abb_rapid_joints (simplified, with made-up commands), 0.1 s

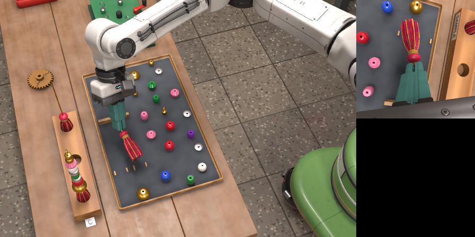R joints 77 92 -94 89 116 -74 82, 819 -288 102, 15 43 -89, 95 20 25, 2. Torso joints 388. Base. Camera 996 369 1095, -26 -50 -83, -89 46 0
MoveAbsJ [77.4,91.6,-93.5,88.8,116.2,-73.7,82.0], v10, fine, tool0;
g_MoveTo 1.7;
Set_torso [387.7];
Set_base [0.0,0.0,0.0];

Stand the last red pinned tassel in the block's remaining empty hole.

MoveAbsJ [77.3,94.2,-94.2,92.2,112.4,-71.1,79.0], v150, fine, tool0;
g_MoveTo 0.0;
Set_base [-0.1,0.0,0.0];
